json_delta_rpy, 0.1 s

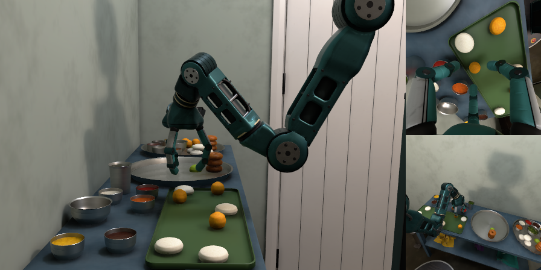R 469 -54 94, 0 -1 -100, -60 80 -1, 60, tips 0 -38 153, 34 19 153, -33 19 153. Base. Camera 343 953 323, 8 -99 -15, -100 -8 1

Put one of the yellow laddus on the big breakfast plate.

{"arm": {"position": {"x": 0.1, "y": 3.2, "z": -6.7}, "rotation": {"roll": 0.0, "pitch": 0.0, "yaw": 0.3}}}
